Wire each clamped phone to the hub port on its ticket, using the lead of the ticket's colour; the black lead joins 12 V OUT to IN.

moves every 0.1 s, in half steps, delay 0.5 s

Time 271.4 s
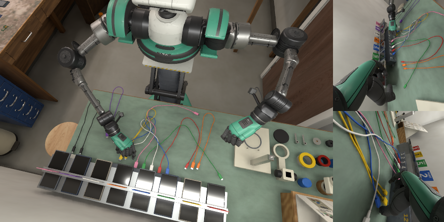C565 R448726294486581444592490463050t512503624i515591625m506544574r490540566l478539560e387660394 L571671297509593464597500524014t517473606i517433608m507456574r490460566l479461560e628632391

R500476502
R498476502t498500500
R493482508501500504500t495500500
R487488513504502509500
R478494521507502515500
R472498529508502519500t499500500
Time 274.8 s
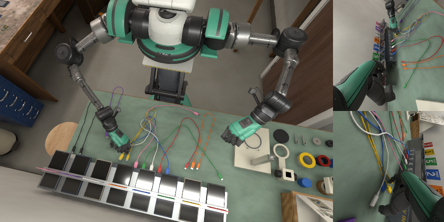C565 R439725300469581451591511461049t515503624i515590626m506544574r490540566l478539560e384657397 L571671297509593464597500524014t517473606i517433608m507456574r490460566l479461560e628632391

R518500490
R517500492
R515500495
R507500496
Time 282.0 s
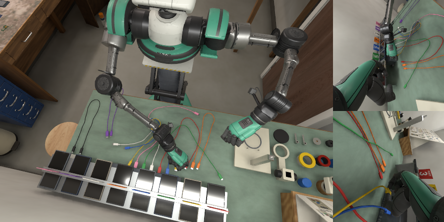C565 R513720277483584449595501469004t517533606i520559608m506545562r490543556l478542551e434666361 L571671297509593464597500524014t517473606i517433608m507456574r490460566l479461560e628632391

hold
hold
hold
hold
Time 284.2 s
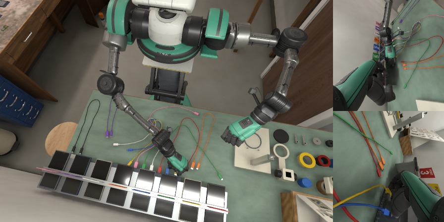C565 R513721273485585450596501472005t517533607i518559608m506545562r490543556l478542551e438664360 L571671297509593464597500524014t517473606i517433608m507456574r490460566l479461560e628632391

R499500494t500507497
Rt500508496i501492496
Rt501509495i502491495
Rt500510495i502490495
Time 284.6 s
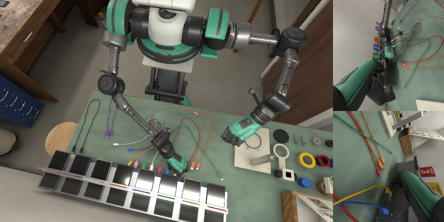C565 R513721272485586451596501472005t517533607i518559608m506545562r490543556l478542551e439663359 L571671297509593464597500524014t517473606i517433608m507456574r490460566l479461560e628632391

Rt500511494i502489494
Rt500513494i502488493
hold
hold
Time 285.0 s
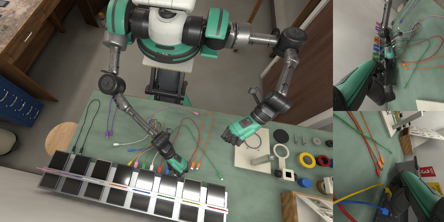C565 R513720271485586451596501472005t518533607i518559608m506545562r490543556l478542551e439663359 L571671297509593464597500524014t517473606i517433608m507456574r490460566l479461560e628632391

hold
hold
R498500498498498500500
R498500498496494501500t501518490i504483490m500500501
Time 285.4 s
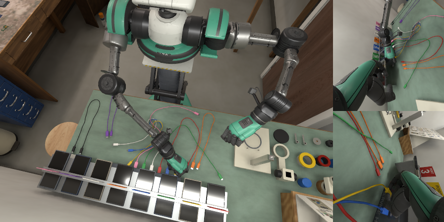C565 R513720271485586451596501472005t518533607i518559608m506545562r490543556l478542551e439663359 L571671297509593464597500524014t517473606i517433608m507456574r490460566l479461560e628632391

R495502497496494501500t501521487i504480487
R495500497496494501500
R495500495496494501500
R494500493m500500499
R494502491
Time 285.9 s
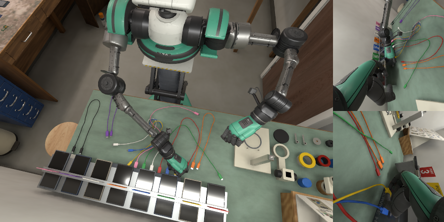C565 R513720271485585450596501473005t518533607i518559608m506545562r490543556l478542551e439663359 L571671297509593464597500524014t517473606i517433608m507456574r490460566l479461560e628632391

R493502489
hold
hold
hold
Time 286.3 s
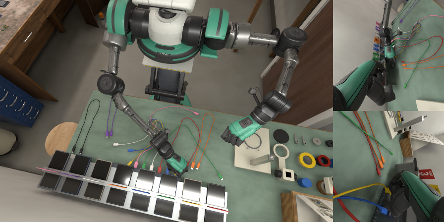C565 R513720271487584447597500477005t518533607i519559608m506545563r490543556l478542551e438663359 L571671297509593464597500524014t517473606i517433608m507456574r490460566l479461560e628632391

R496500491494498501500
R496500491490496502500
R495502489488496503500
R493502487491498504500
R493500485493500504500
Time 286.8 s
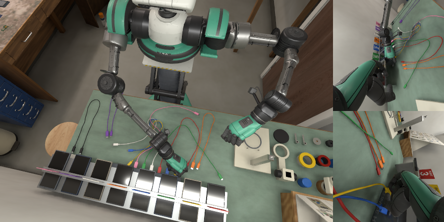C565 R512720271488584447597500477005t518533607i519559608m506545562r490543556l478542551e439663359 L571671298509593464597500524014t517473606i517433608m507456574r490460566l479461560e628632391

R495502485496500501500
hold
hold
R497500495
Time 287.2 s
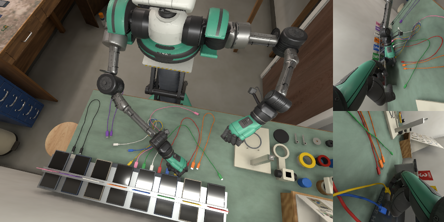C565 R512720270488582444598500479005t519533607i519559608m506545562r490543556l478542551e437664360 L571671297509593464597500524014t517473606i517433608m507456574r490460566l479461560e628632391

hold
hold
R497500497t500511494i501489494
Rt499500500i500499500
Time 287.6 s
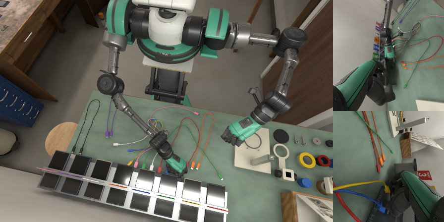C565 R512720268487579440598501480004t519533607i519559608m506545562r490543556l478542551e438664360 L571671297509593464597500524014t517473606i517433608m507456574r490460566l479461560e628632391

R498502498t500499500i500501500
R498500500t500498500i501502500
R502502508t500497500i500502500
R503502516t500496501i500503500
R506502525503500497500t501497500
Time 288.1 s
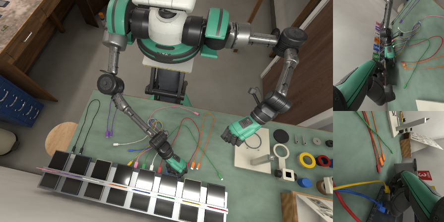C565 R512720268487579440598501480005t518533607i519559608m506545562r490543556l478542551e438664360 L571671297509593464597500524014t517473606i517433608m507456574r490460566l479461560e628632391

R507502529509500496500t501497500
R505504523515498493500
R505504515516498490500t500501500i500501500m500499504r500499502l500499501
R504502507511500493500t499503500i499501500m500499506r500496503l501497503
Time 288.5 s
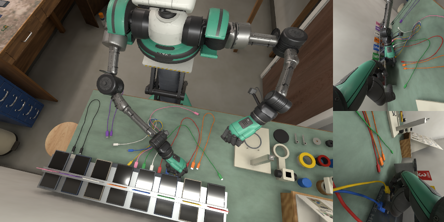C565 R512720269487579440598501480008t518531607i519561608m506545562r490543556l478542551e437664360 L571671297509593464597500524014t517473606i517433608m507456574r490460566l479461560e628632391

Ri499500499r500498506l501498505
Rm500500506r500499504l500499503
Rm500500506r500500503l500500502
Rr500500502l500500502
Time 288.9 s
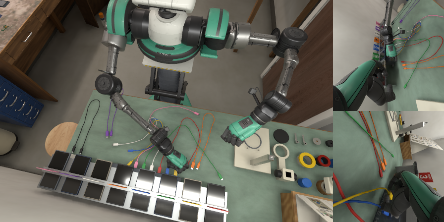C565 R513721275490583445598499480012t519527607i519564609m506545562r490543556l478542551e435665361 L571671297509593464597500524014t517473606i517433608m507456574r490460566l479461560e628632391

Rm500500503r500500502
Rt500502500i500497500r500500504l501500504
R496500501t500505499i501495500
R494500501
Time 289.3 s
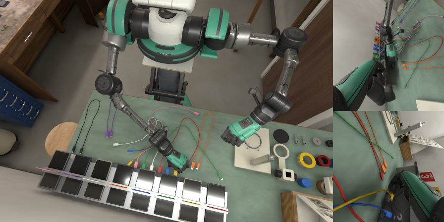C565 R514721276492586449598497480009t518530607i518564608m506544569r490541561l478539555e435665361 L571671297509593464597500524014t517473606i517433608m507456574r490460566l479461560e628632391

R494500501t500503500i501496500
Ri500497500
Rt500501500
Rt500499500i499500500
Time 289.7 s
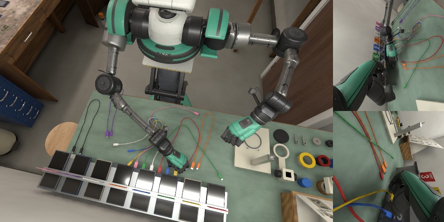C565 R514721276492586449598497480008t518531607i518563608m506544574r490540564l478539558e435665361 L571671297509593464597500524014t517473606i517433608m507456574r490460566l479461560e628632391

R498500498t500503498i501495498m500500499r500500499l500500499
R497500497t500501500i500499500m499500500r499500500l500499500
R498498492t500504498i501496498l500500499
R498498490t499500501i499502501m500500501r500500501l500500501
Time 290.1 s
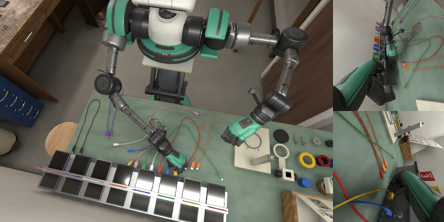C565 R513722276492586449598497480000t518535607i519557608m506544574r490540566l479539560e434665361 L571671297509593464597500524014t517473606i517433608m507456574r490460566l479461560e628632391

R498500492i499502501
R498500492i499503501
R495500489i499502501
R495500485
R492500481t499500501i499502502l500500499
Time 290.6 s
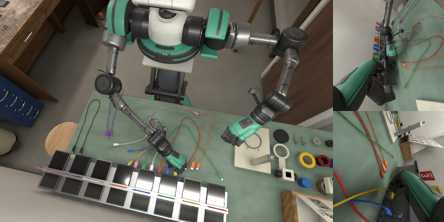C565 R512722275492585449598497480000t518537606i519555607m506544574r490540566l479539559e434665361 L571671297509593464597500524014t517473606i517433608m507456574r490460566l479461560e628632391

R489500480500500500500
R487500478i499502502
Rt497499501
Ri499502503
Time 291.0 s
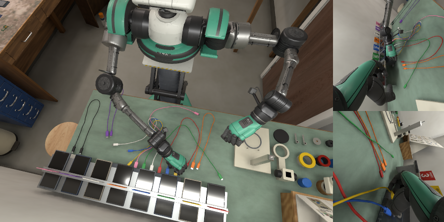C565 R513722274492586449598497480000t518537606i519556607m506544574r490540566l479539560e436665361 L571671297509593464597500524014t517473606i517433608m507456574r490460566l479461560e628632391

R488500484
Rt496498502
hold
hold
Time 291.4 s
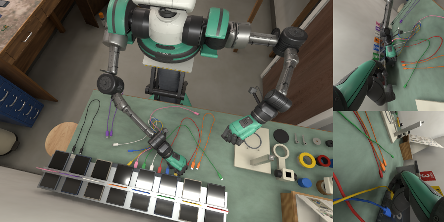C565 R513722273493586449598497481000t519538606i519557607m506544575r490540566l478539559e437665360 L571671298509593464597500524014t517473606i517433608m507456574r490460566l479461560e628632391

R490500490t495491502i498509502e495492497
R491500498t495486501i498514502
R494500501t495485501i498515502
R491502506t495486501i499506500
R492494510t496490500i500498498
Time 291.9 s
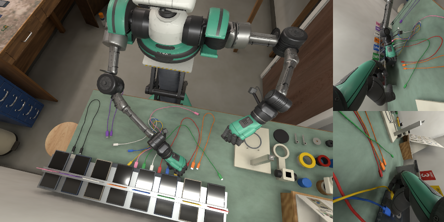C565 R513722273493586449598497481000t519538606i519557608m506544575r490540566l478539559e437665360 L571671298509593464597500524014t517473606i517433608m507456574r490460566l479461560e628632391

R492482512i501495498
R487470517502506498500t501500500
R477464524504512499500t503506499
R461468525508520498500t504507499
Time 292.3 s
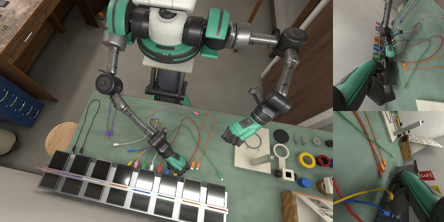C565 R513721273492585449598497480012t517529607i517569610m506544575r490540566l478539559e436664360 L571671297509593464597500524014t517473606i517433608m507456574r490460566l479461560e628632391

R446478524509528496500
R433488523511536495500t502503500
R429494522513542493500
R429496520514546491500
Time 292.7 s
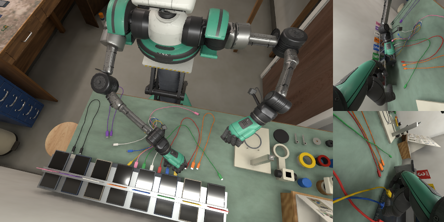C565 R510717277491586450597497477019t514521607i517567608m506544574r490540566l478539559e431663361 L570671297509593464597500524014t517473606i517433608m507456574r490460566l479461560e628632391

R431498520514546491500e462504523
R433498519512548491500
R433498519512548489500
R433498521511548487500
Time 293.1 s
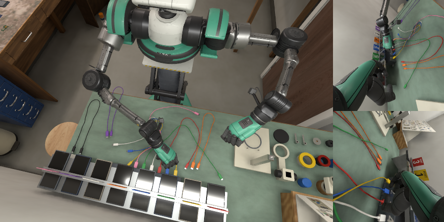C565 R498713282483590459590497456013t517528606i517566608m506544574r490540566l478539559e421664364 L570671297509593464597500524014t517473606i517433608m507456574r490460566l479461560e628632391

R433498521510548488500
R431498521507548486500
R431498520507548486500
R431500520505544487500
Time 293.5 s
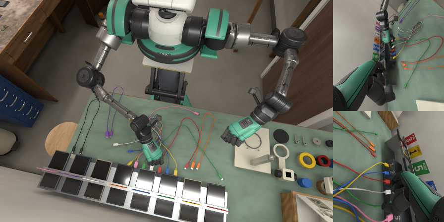C565 R482712287479594475568496427012t518528606i517566608m506544574r490540566l478539559e412665370 L571671297509593464597500524014t517473606i517433608m507456574r490460566l479461560e628633391

R435502521504540489500e468498532
R439508520502532489500
R448514516502526491500
R459524511503520493500
